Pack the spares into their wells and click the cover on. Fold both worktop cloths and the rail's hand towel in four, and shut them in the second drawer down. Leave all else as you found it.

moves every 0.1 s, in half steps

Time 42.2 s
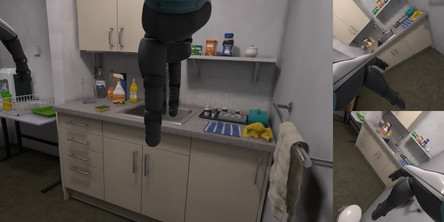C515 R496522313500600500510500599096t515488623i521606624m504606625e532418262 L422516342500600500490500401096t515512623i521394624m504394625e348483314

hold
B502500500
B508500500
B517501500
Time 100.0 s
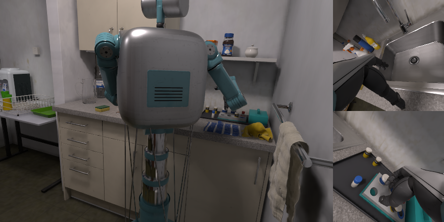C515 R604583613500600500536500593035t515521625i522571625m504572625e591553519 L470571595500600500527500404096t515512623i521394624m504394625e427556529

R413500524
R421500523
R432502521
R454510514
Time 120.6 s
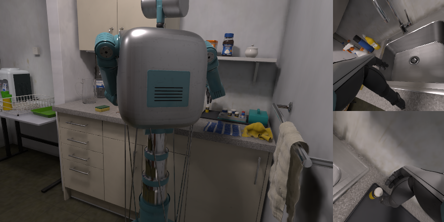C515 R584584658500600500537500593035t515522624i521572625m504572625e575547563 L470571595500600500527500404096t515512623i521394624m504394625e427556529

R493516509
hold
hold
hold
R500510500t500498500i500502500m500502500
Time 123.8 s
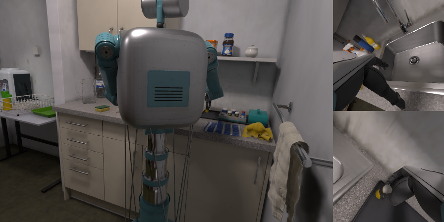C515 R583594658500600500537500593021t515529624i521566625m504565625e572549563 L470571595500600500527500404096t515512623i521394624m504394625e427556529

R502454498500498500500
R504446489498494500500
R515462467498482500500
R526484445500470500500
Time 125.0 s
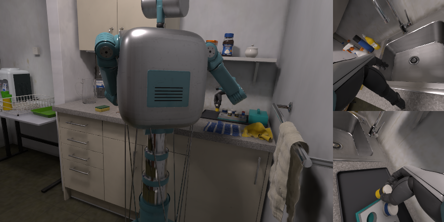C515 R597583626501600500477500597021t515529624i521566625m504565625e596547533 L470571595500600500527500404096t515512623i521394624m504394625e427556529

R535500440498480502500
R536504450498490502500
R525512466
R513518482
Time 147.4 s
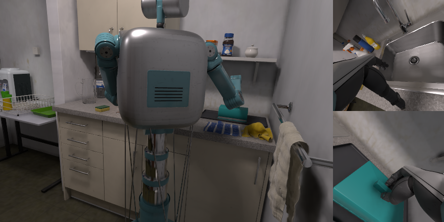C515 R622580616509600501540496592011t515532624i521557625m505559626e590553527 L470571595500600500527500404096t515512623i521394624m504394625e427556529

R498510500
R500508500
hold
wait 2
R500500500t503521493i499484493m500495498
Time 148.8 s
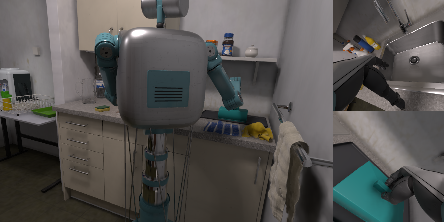C515 R622583616509600501540496592010t515532624i523556625m504558625e589554527 L470571595500600500527500404096t515512623i521394624m504394625e427556529

R500516498
R500518498
R500522498
R500524498
R502526498
R502530498t504531486i497481491m500490495
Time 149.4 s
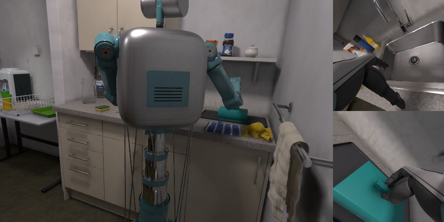C515 R622583616509600502540495592010t515532624i522556625m504558625e589554527 L470571595500600500527500404096t515512623i521394624m504394625e427556529

R502532498
R500534498
R502538498
R502538498
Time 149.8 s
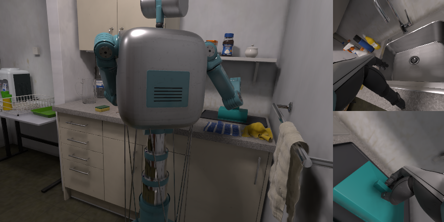C515 R622583616509600502540495592010t515532624i523557625m504558625e589554527 L470571594500600500527500404096t515512623i521394624m504394625e427556529

R503502504500500500500
hold
hold
hold
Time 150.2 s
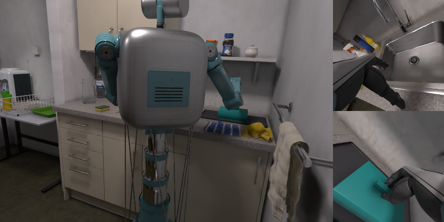C515 R623583617509600502540495592010t515532624i523556625m504558625e589554527 L470571595500600500527500404096t515512623i521394624m504394625e427556529

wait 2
R500500502
R500498502
R500494502
R500492502
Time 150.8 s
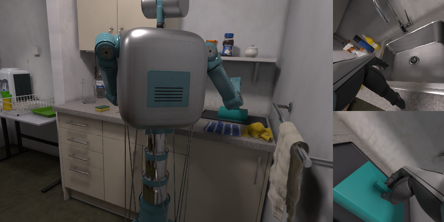C515 R623583617509600501540495592010t515532624i523556625m504558625e589554527 L470571595500600500527500404096t515512623i521394624m504394625e427556529

hold
hold
hold
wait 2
R500498498
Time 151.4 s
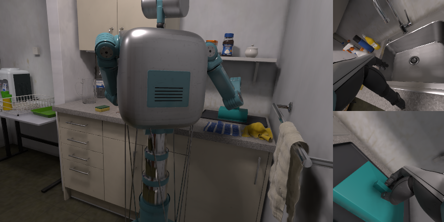C515 R623583617509600502540495592010t515532624i523556625m504558625e589554527 L470571595500600500527500404096t515512623i521394624m504394625e427556529

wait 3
R498498500t502520493i498488495m500494497
Rt500503499i500498499m500499499
Rt500499500i500501500m500501500
Rt500499500i500501500m500501500
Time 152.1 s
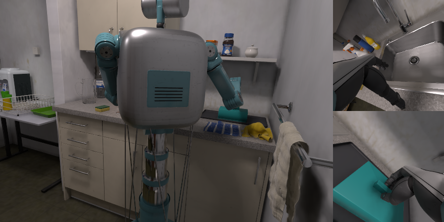C515 R623583617509600502540495592014t515530624i523558625m504560626e589554527 L470571595500600500527500404096t515512623i521394624m504394625e427556529

Rt500499500i500502500m500502500
Rt500498500i500502500m500502500
Rt501493500i500508500m500508500
Rt501494500i499508500
Rt500498500
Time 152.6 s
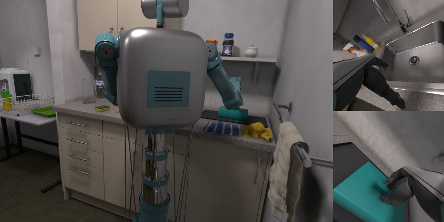C515 R622582617509600502540495592024t515526624i523564625m504565625e589554527 L470571595500600500527500404096t515512623i521394624m504394625e427556529

hold
R500494498
R502480498
R501464494
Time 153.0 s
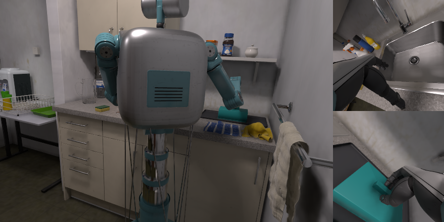C515 R623580617509600502540495592028t515525624i522568625m504568626e590554527 L470571595500600500527500404096t515512623i521394624m504394625e427556529

R496458478498500502500
R493464455499498506500
R490480427499496508500
R487498409497496509500
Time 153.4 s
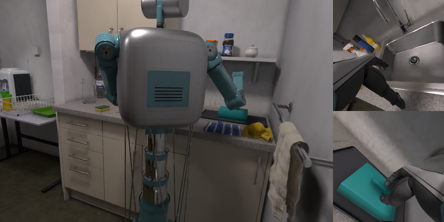C515 R621574608505600502539496592028t515525624i522568625m504569626e591554520 L470571595500600500527500404096t515512623i521394624m504394625e427556529

R486508403497496509500
R487516405497494507500
R489526407499494504500
R492530412499494504500
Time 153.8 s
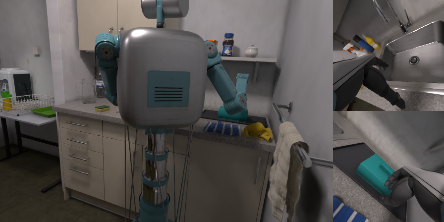C515 R618577587501600501535499594028t515525624i522568625m504569626e585556503 L470571595500600500527500404096t515512623i521394624m504394625e427556529

R493530420498494502500
R494526436
R495520454500498500500
R498514472500498500500
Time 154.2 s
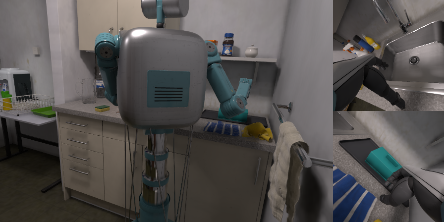C515 R617582573500600501532499595028t515525624i522568625m504569626e578556490 L470571595500600500527500404096t515512623i521394624m504394625e427556529

hold
hold
R500500500
hold
R498500500
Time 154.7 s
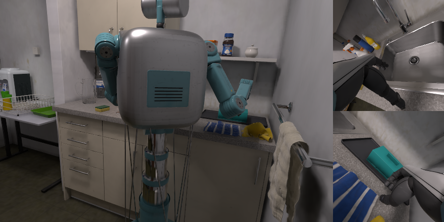C515 R617583572500600500532500595028t515525624i522568625m504569626e577555488 L470571595500600500527500404096t515512623i521394624m504394625e427556529

R498500502
R497500507500498500500 B499500498
R495500509 B499499496
R493500509500498500500 B499499496
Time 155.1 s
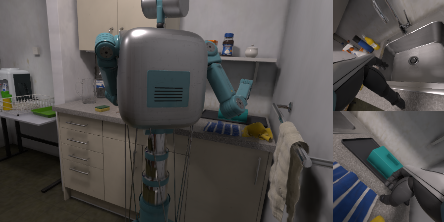C515 R617583571500600500532500595028t515525624i522568625m504569626e577555488 L471571595500600500526500404096t515512623i521394624m504394625e428556529

R492500511 B499499495
R488500516500498500500 B498499494
R487500518500496500500 B497499492
R487500518500496500500 B497499491
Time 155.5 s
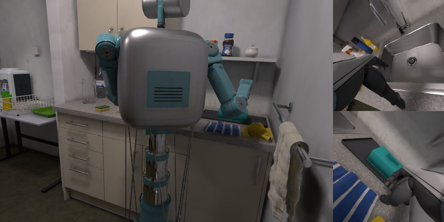C515 R617583571501600500532500595028t515525624i522568625m504569626e578556488 L474571594500600500524500403096t515512623i521394624m504394625e429556530

R485500521500496500500 B497499491
R484500525500496500500 B497499490
R480500528500496500500 B497498489
R480500529500494500500 B497498487
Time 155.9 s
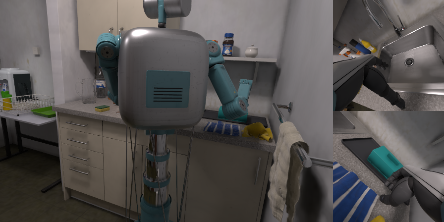C515 R616583572501600500532500595028t515525624i522568625m504569626e580557487 L478571594500600500521500402096t515512623i521394624m504394625e431556530

R479500532500494500500 B496498486
R477500534500494502500 B495498486
R475500534500494500500 B495498485
R474500537500494500500 B495498484
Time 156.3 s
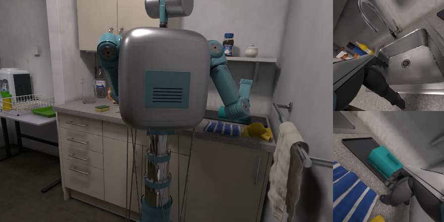C515 R617583571500600500532500595028t515525624i522568625m504569626e583558486 L485571592500600500517500401096t515512623i521394624m504394625e434556531

R472500539500492500500 B495497483
R472500541500492500500 B495497482
R470500541500492500500 B495497482
R469500544500492502500 B494497481
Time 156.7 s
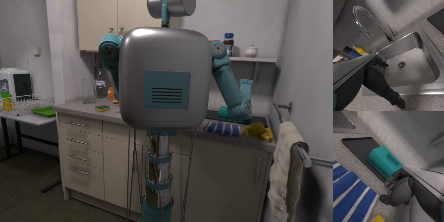C515 R617583571500600500532500595028t515525624i522568625m504569626e586559486 L492571591500600500511500401096t515512623i521394624m504394625e438556532

R467500546500492502500 B494497480
R467500548500492500500e498510539 B494497479
R465500548502492500500 B494497479
R464500550500492500500 B493497479
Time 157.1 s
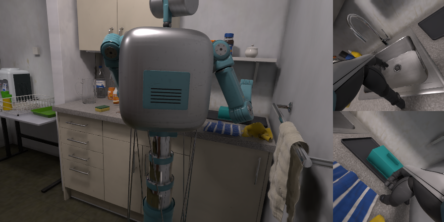C515 R617583571500600500532500595028t515525624i522568625m504569626e587561485 L500571588500600500505500400096t515512623i521394624m504394625e443556533

R464500550500490500500 B493497478
R464500552500490500500 B493497477
R462500553502490500500 B493497477
R462500555502490500500 B493497477
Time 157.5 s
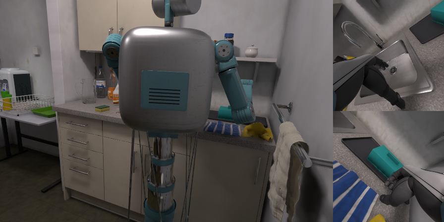C515 R617583571500600500532500595028t515525624i522568625m504569626e590562484 L509571584500600500498500400096t515512623i521394624m504394625e447556534

R462498555500490500500 B493497477
R462500555500490500500 B493496476
R460500555500490500500 B493496476
R460500555500490502500 B493496476
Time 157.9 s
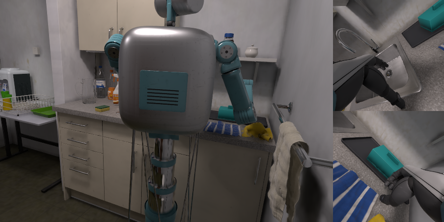C515 R617583571500600500532500595028t515525624i522568625m504569626e592562484 L518571580500600500490500400096t515512623i521394624m504394625e453556534

R459498557500490502500 B492497476
R459500557502490500500 B492497475
R460500555502490500500 B493497475
R460500555500490500500 B493496476
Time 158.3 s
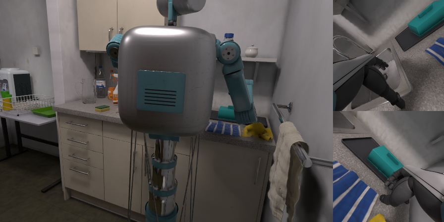C515 R617583570500600500532500595028t515525624i522568625m504569626e592562483 L527571574500600500482500402096t515512623i521394624m504394625e458556534

R461500557500490500500 B493496476
R461500557500490500500 B492496476
R460500555500490500500 B492497476
R462500553502490500500 B493497476
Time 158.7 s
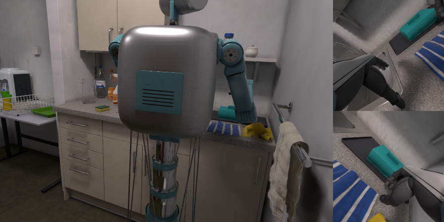C515 R617583570500600499533501595028t515525624i522568625m504569626e592560483 L534571569500600500476500403096t515512623i521394624m504394625e464556533

R462500555502490500500 B493497476
R462500555500492500500 B493497477
R464498552500492500500 B493497478
R464498550500490500500 B493496478
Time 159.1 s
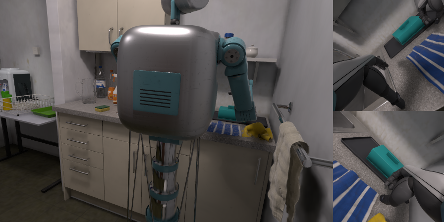C515 R617583570500600500533500594028t515525624i522568625m504569626e591559482 L542571562500600500468500405096t515512623i521394624m504394625e469556532

R466500550500490500500 B494496478
R466502550500492500500 B494497478
R466500550502492500500 B494497479
R465498546502492500500 B494497480
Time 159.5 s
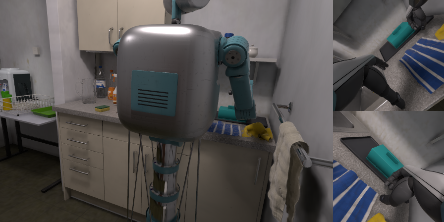C515 R617583570500600500533500594028t515525624i522568625m504569626e590556481 L549571556500600500462500407096t515512623i521394624m504394625e474556531

R469498544500492500500 B494497481
R471500543500492500500 B494498481
R472500543500492500500 B494498482
R472500541500492500500 B495497483
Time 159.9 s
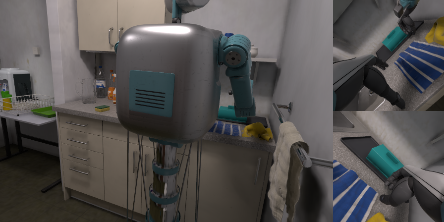C515 R617583570500600499533500594028t515525624i522568625m504569626e589553481 L554571550500600500457500410096t515512623i521394624m504394625e477556529

R474500539502494500500 B495497484
R475500536502494500500 B495498484
R475500534500494500500 B495498485
R477498532500494500500 B496498486
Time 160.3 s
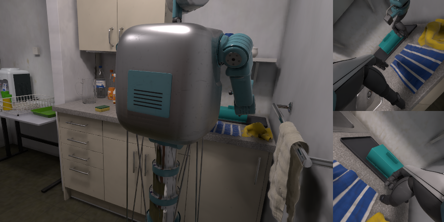C515 R617583570500600500533500594028t515525624i522568625m504569626e588550480 L558571545500600500452500412096t515512623i521394624m504394625e481556528

R478500530500494500500 B496498487
R484500527500496500500 B497498488
R484500525500496500500 B497498489
R484500525500496500500 B497499490
